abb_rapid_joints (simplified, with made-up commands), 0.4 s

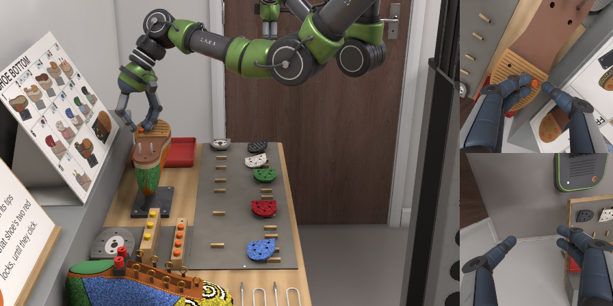R joints 41 -5 133 -30 -98 -142, 303 -490 244, 0 0 -100, 3 100 0, 65, tips 0 -41 146, 12 40 146, -12 40 146. L joints -32 33 67 -36 -79 -119, 642 -49 175, 2 1 -100, 87 49 3, 15, tips 0 17 145, 12 -16 146, -12 -16 147. Torso joints 780. Base. Camera 424 1307 710, 0 -91 -41, -100 1 -1
T_ROB_R: MoveAbsJ [41.4,-5.5,132.8,-30.0,-97.7,-141.6], v10, fine, tool0;
T_ROB_R: g_MoveTo 64.6;
T_ROB_R: Set_thumb [0.0,-41.3,145.7];
T_ROB_R: Set_index [11.5,40.5,146.5];
T_ROB_R: Set_middle [-11.5,40.3,146.5];
T_ROB_L: MoveAbsJ [-31.8,33.1,67.1,-36.2,-79.4,-118.5], v10, fine, tool0;
T_ROB_L: g_MoveTo 15.3;
T_ROB_L: Set_thumb [0.0,16.7,145.3];
T_ROB_L: Set_index [11.5,-15.7,146.5];
T_ROB_L: Set_middle [-11.5,-15.6,146.9];
Set_torso [780.0];
Set_base [0.0,0.0,0.0];

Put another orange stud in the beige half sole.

T_ROB_R: MoveAbsJ [41.3,-5.6,132.9,-30.1,-97.7,-141.6], v10, fine, tool0;
T_ROB_R: g_MoveTo 64.1;
T_ROB_R: Set_thumb [0.0,-41.2,145.8];
T_ROB_R: Set_index [11.5,40.4,146.5];
T_ROB_R: Set_middle [-11.5,40.7,146.5];
T_ROB_L: MoveAbsJ [-28.4,26.5,84.6,-33.0,-86.2,-128.6], v200, fine, tool0;
T_ROB_L: g_MoveTo 15.6;
T_ROB_L: Set_thumb [0.0,16.8,145.3];
T_ROB_L: Set_index [11.5,-15.6,146.5];
T_ROB_L: Set_middle [-11.5,-15.7,146.8];
Set_base [-0.1,0.0,0.0];
